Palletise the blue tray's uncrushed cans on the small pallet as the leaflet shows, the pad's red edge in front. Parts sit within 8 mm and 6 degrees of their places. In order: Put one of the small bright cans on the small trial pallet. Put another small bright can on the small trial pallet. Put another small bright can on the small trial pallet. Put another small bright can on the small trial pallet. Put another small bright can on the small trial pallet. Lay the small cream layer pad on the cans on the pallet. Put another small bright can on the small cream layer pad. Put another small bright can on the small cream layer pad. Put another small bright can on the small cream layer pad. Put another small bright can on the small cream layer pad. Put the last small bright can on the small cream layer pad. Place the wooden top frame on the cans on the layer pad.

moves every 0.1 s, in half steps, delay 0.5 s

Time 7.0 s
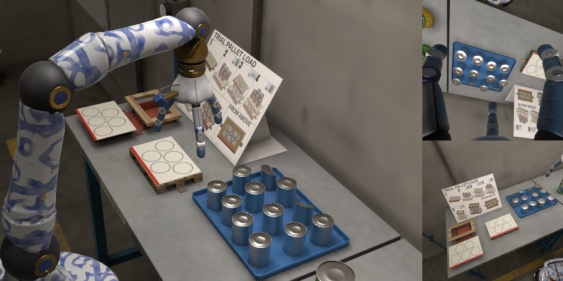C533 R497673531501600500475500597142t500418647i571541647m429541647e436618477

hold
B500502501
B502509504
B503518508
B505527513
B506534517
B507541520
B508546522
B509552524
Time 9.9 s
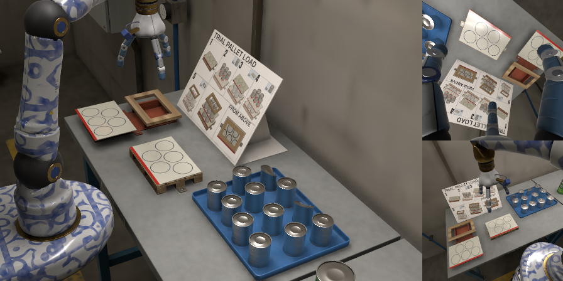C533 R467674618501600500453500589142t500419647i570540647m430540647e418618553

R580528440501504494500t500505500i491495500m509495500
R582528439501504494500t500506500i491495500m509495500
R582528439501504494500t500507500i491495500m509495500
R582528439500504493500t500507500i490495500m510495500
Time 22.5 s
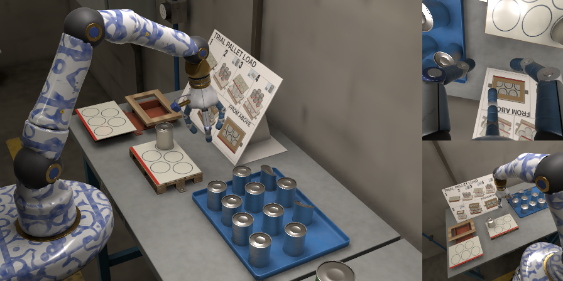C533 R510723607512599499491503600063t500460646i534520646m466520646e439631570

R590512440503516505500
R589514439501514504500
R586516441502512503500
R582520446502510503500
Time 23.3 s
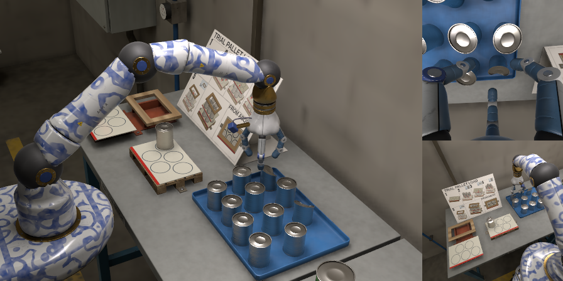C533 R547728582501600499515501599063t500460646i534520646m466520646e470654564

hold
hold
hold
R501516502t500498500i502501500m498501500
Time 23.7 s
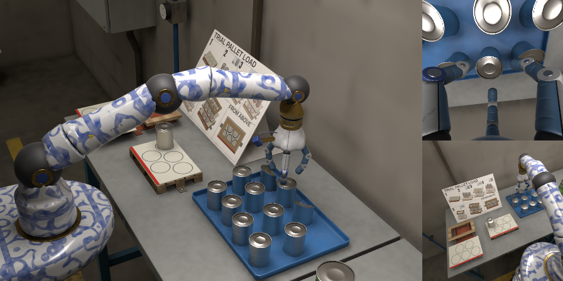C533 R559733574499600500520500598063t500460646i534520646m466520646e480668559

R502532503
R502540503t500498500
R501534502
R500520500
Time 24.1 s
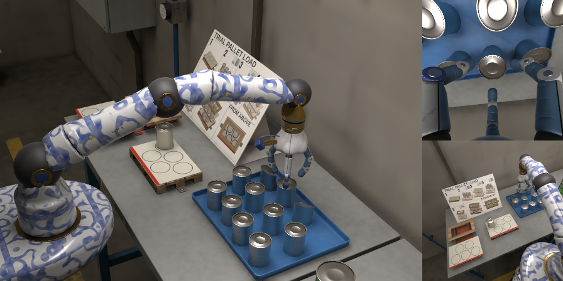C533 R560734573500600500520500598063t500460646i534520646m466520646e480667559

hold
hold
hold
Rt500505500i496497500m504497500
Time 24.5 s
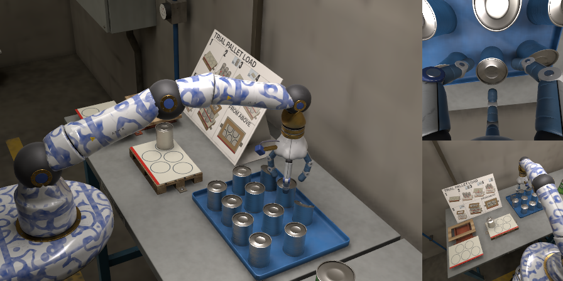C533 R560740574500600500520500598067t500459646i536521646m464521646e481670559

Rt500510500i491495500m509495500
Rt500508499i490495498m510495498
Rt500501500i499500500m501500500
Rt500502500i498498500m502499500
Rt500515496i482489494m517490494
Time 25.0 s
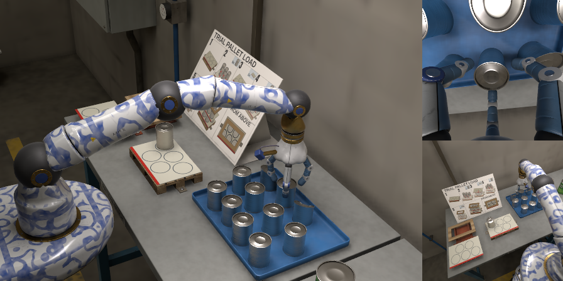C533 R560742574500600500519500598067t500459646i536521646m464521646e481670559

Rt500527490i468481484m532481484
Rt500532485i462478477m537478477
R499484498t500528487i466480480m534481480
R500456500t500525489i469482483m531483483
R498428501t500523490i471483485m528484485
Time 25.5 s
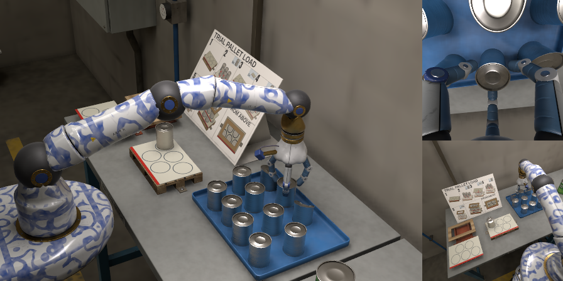C533 R560742574500600500520500598053t500466646i530517646m470517646e481670559

R494410502t500522491i473484486m527484486
R480410510t500521492i473484487m526484487
R456426521i474485487m526485487
R430454533500502500500e435410532
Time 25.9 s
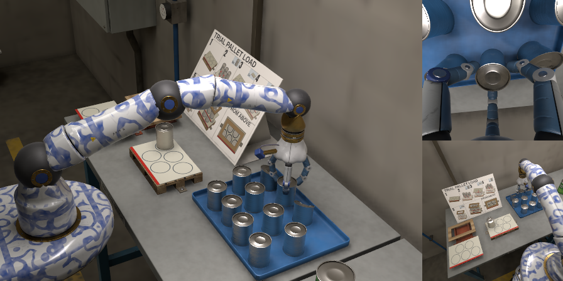C533 R560738574500600500520500598048t500468646i528516646m472516646e480669559

R410476540t500520492
R398490546m525485488
R396500547i475485488
R396504547500502503500
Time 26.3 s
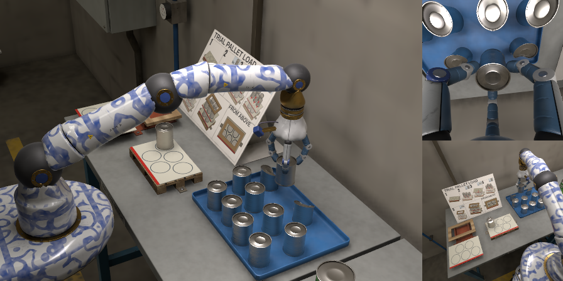C533 R556721576500600500520500598049t500468646i528517646m472516646e476660559

R396504547
R396504547498502501500
R396504547498502501500
R397504549500502503500
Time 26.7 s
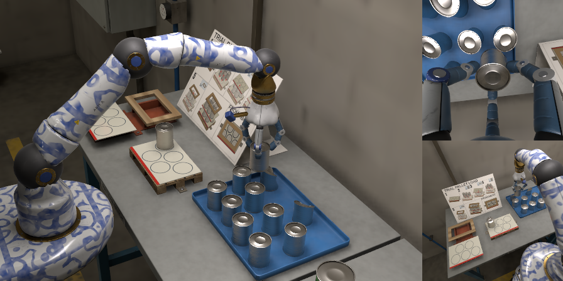C533 R536718585501600501520499598049t500468646i528517646m472516646e458641565

R398504546500502503500
R396504547
R396504547498502501500
R399504548
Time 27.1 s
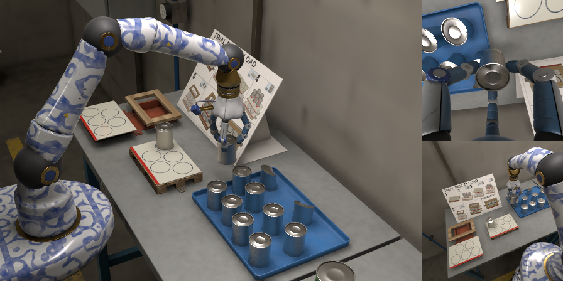C533 R513720596501600500522500598049t500468646i528516646m472516646e442630566

R399506548501502502500
R401512547501502502500e458488500
R405520543
R422532536
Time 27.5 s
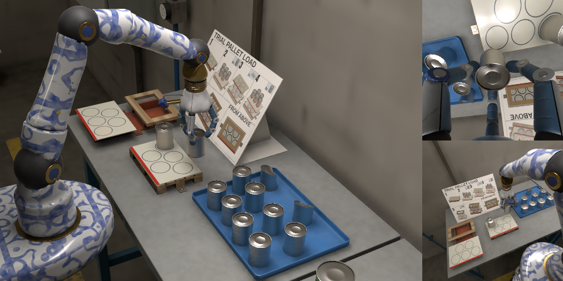C533 R491721606501600500524500597049t500468646i528516646m472516646e430625564

R449546522m526486487
R474548511
R491538504
R499522498
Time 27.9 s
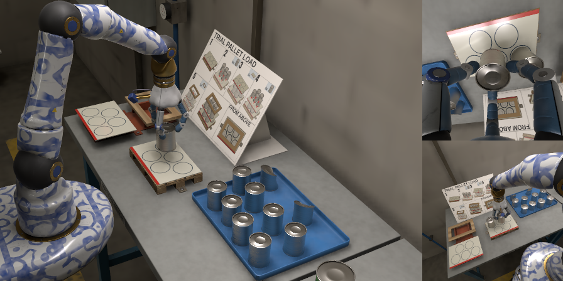C533 R470724616501600500525500597049t500468646i528516646m472516646e421622564

R502508499500500500500
hold
R500500500i474485487
hold
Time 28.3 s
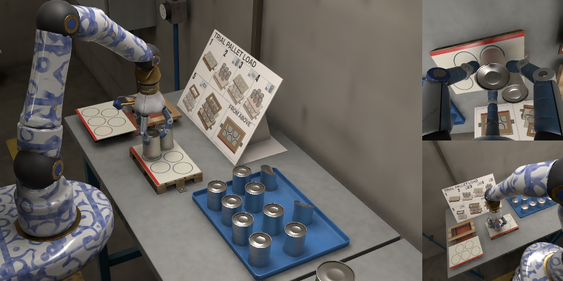C533 R463733619500600500525500597049t500468646i528516646m472516646e420624568

Rt500511497i486492495m514492495
Rt500499500i500500501m501500500
Ri501500500m499500500
Rt500499500i501501500m499501500
R500502500t500499500i501501500m499501500
Rt500498500i502501500m498501500
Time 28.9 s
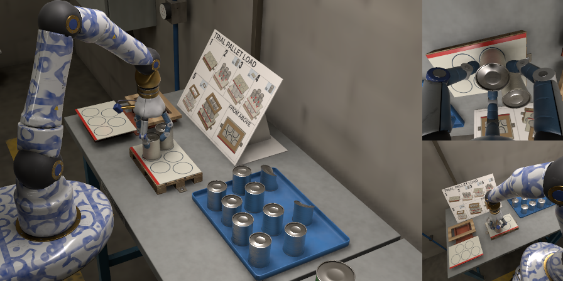C533 R463734619500600500525500597051t500466646i529517647m471517646e421624568

Rt500496500i503502500m497502500
hold
Rm498501500
Rt500499500i501501500m498501500
R500486500
R502462499t500499500
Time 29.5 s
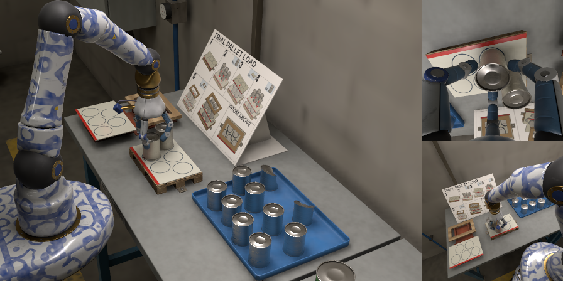C533 R463735619500600500525500597057t500464646i532518647m469518646e421624569

R510448490
R525452477
R542468460
R560484442500498500500
R571494432
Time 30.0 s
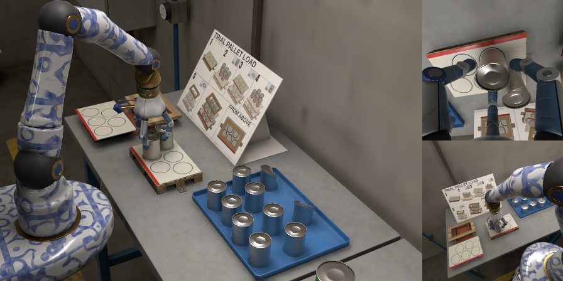C533 R463733619500600500525500597062t500461646i534520647m466520646e420623567

R576502428500498500500
R578506427500496500500
R578506427
R578504427499496498500
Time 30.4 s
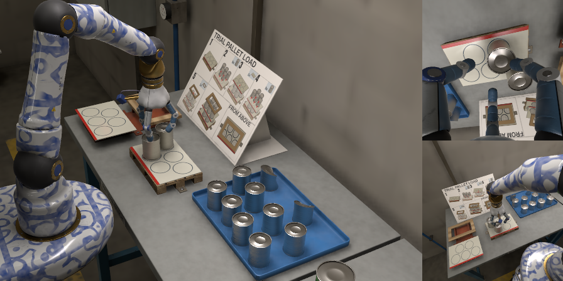C533 R470724613500600500525500597063t500461646i534520647m466520646e421621561

R578504427499496498500e534512503
R578506427500496500500
R575506426500496500500
R575506426499496498500
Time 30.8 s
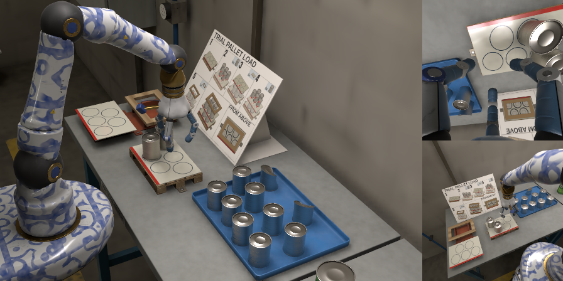C533 R486724597500600501522499598063t500461646i534520647m466520646e427622559

R578504427499496498500
R576506428499496498500
R578506427500496497500
R576506428500496497500
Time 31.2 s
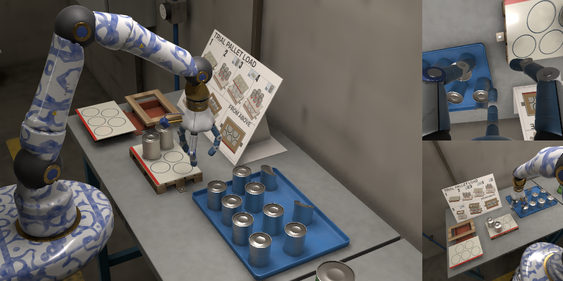C533 R503726582499600501519500598063t500461646i534520647m466520646e436625559

R578506427500496500500
R576506428500496500500
R578506427500496497500e559544480
R577506425500496497500
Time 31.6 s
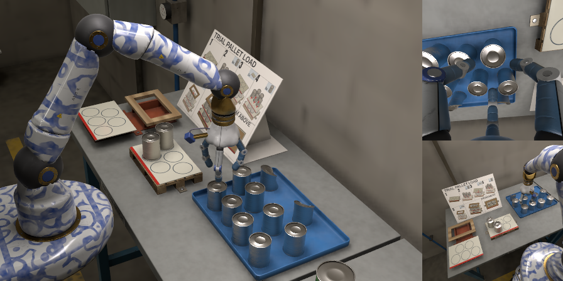C533 R519727566499600500516500599063t500461646i534520647m466520646e448630557

R576506428
R576508428499498498500
R573512430500496497500
R563518440
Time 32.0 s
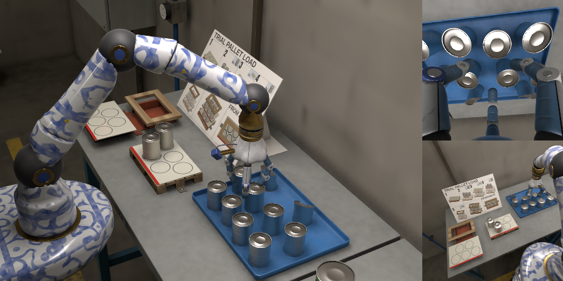C533 R535728551499600500513500599063t500461646i534520647m466520646e461639552

R549524455
R530520473
R512510489
hold
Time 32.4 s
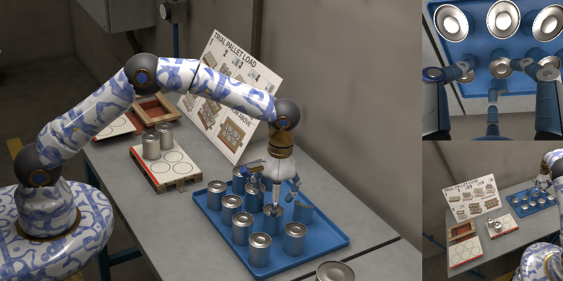C533 R552729535499600500510500599063t500461646i534520647m466520646e475652544

hold
hold
R503516500t500497500i503501500m498501500
R502532499
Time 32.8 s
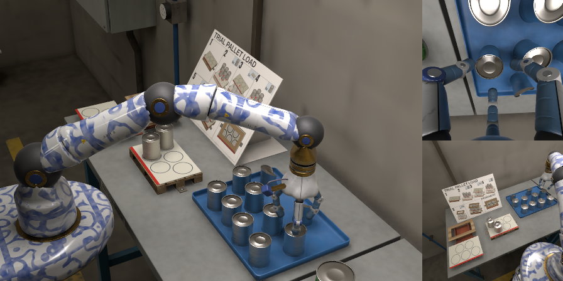C533 R561734527499600501509500600063t500461646i534520647m466520646e481661538

R502540499
R500532500
R500520500
hold
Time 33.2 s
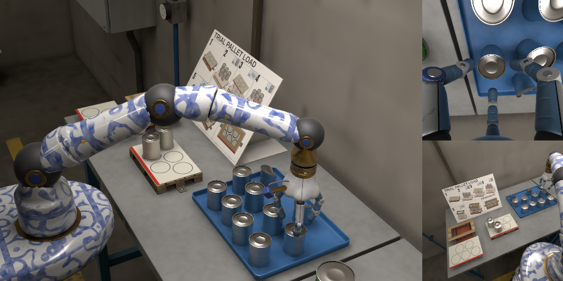C533 R561734527500600500509500600063t500461646i534520647m466520646e481661539

hold
hold
Rt500505500i495498500m504497500
Rt500511500i491495500m509495500
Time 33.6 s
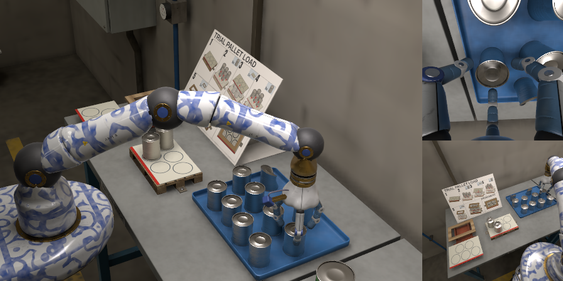C533 R561741526500600500509500600067t500458646i536521647m465521646e482663539

Rt500504500i494497499m505497500
Rt500514496i482489494m518490494
Rt500499500i501500500m501499500
Rt500507499i492495498m507496498
Rt500519494i477487490m521488491
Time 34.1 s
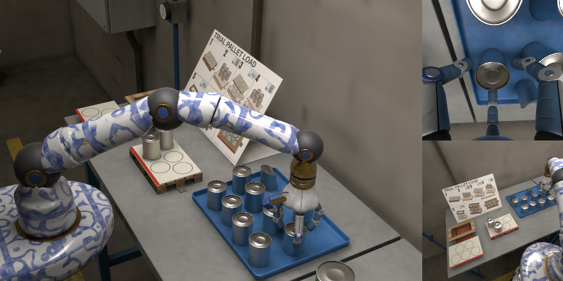C533 R561742526500600500509500600064t500460646i534520647m466520646e482663539

Rt500531487i464479479m535480480
R500484500t500531486i463478477m536479478
R498460501t500529487i465479479m534480480
R498432501t500527488i467480481m532481481
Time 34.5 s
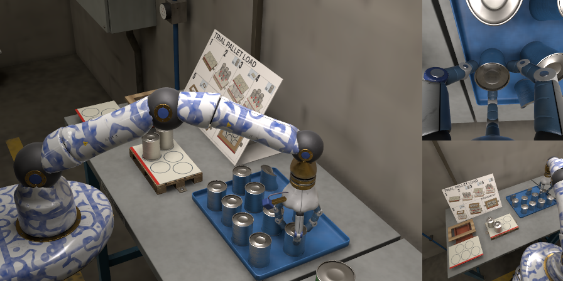C533 R561742526500600500509500600052t500465646i530517646m472516646e482663539

R497412502t500526489i469481483m531482483
R488414514t500525490m530483484
R474428529t500524490i470482484m529483484
R457450550e459442539
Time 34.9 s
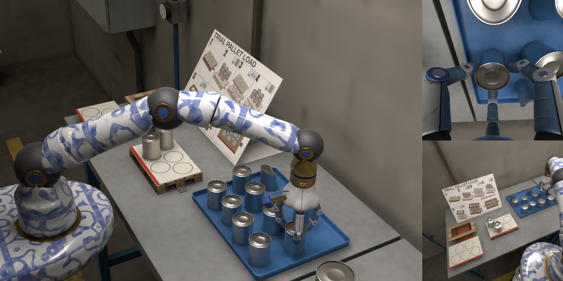C533 R561738527500600500509500600048t500467646i528516646m473516645e481662539

R442470566498498501500i471482484m528483485
R431486579
R427496580
R427502580
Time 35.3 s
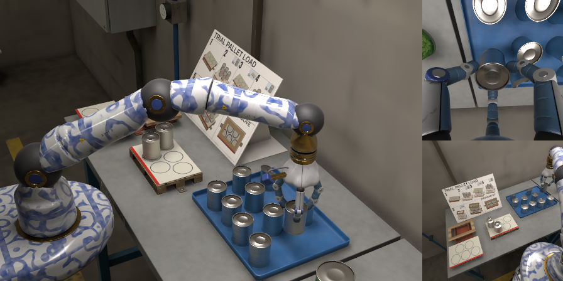C533 R558722530500600500509499600048t500467646i528517646m473516645e477655540

R428504581501498502500
R428504581
R428502581
R428502581500498503500
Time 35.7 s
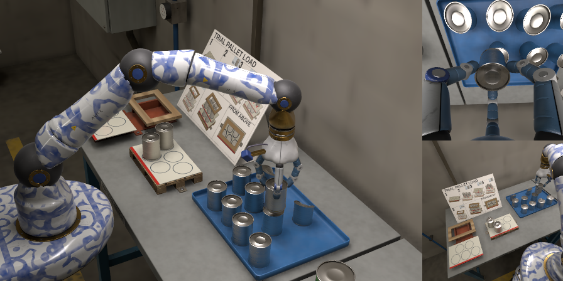C533 R545718545501600500509500600049t500467646i528517646m473516645e464641550

R429504580e450478526
R431504582
R428504581500498500500
R428502581
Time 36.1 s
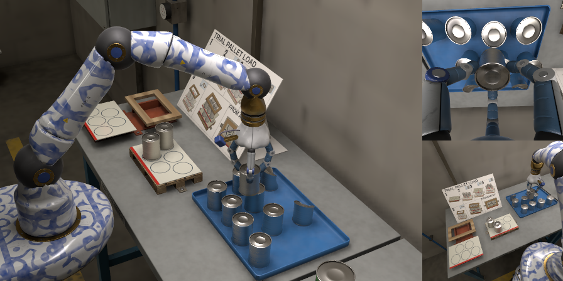C533 R529719562501600500508500600049t500467646i528517646m473516645e452632555

R429502580
R429504580500498503500
R429504580
R429504580
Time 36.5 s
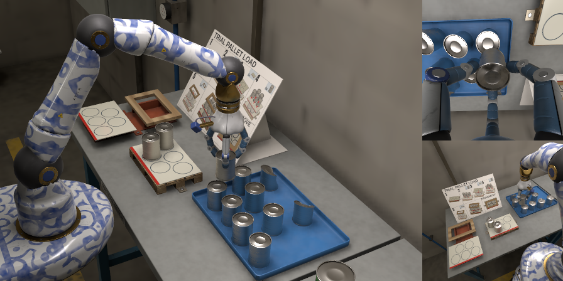C533 R514720579501600500506500600049t500467646i528517646m473516645e441627560

R428506581500498500500
R430512577
R438520571
R450532558
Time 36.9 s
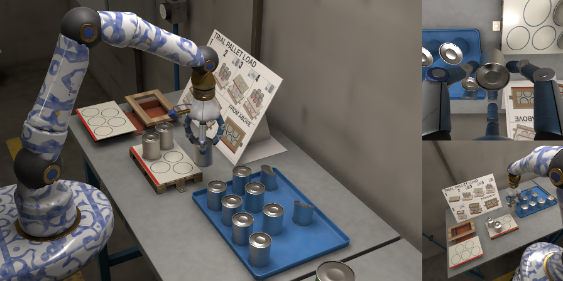C533 R499721597500600500505500600049t500467646i528517646m473516645e433625562

R467546536e495514531
R484546516
R495536503
R500520500
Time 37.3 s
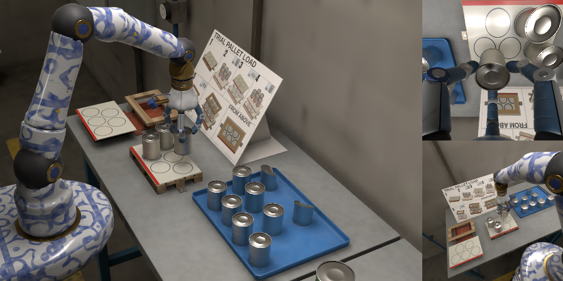C533 R485724613501600499504500600049t500467646i528517646m473516645e428625567

hold
hold
hold
hold
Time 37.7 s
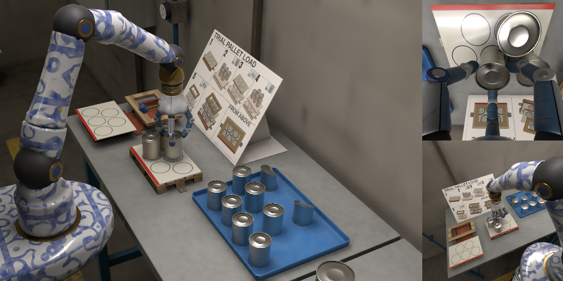C533 R480733618500600500505500600049t500467646i528517646m473516645e428628572

hold
R500500500
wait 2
R500502500t500513496i484490494m515491494
Rt500499500i499500500m501500500
Ri501500500m499500500
Rt500499500i501501500m499501500
Rt500499500i501501500m499501500
Rt500498500i502501500m498501500
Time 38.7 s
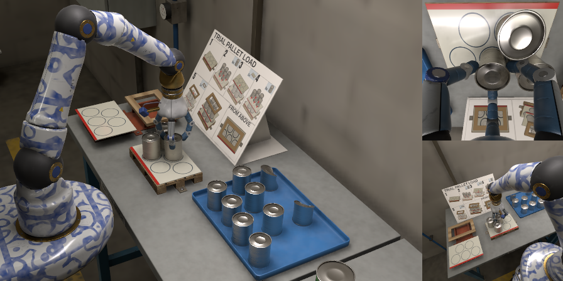C533 R480734618500600500504500600049t500467646i528516646m473516645e429628572

Rt500497500i503502500m497502500
Rm498501500
Rt500499500
Rt500501500i502502500
R500486500
R502462499
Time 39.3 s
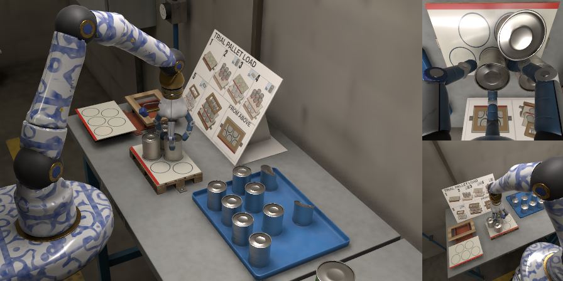C533 R480735618500600500504500600056t500463646i531518646m470518646e429628573

R507448490t500499500m499501500
R523450476m498501500
R541468458500504500500
R557484439500508500500m498501501
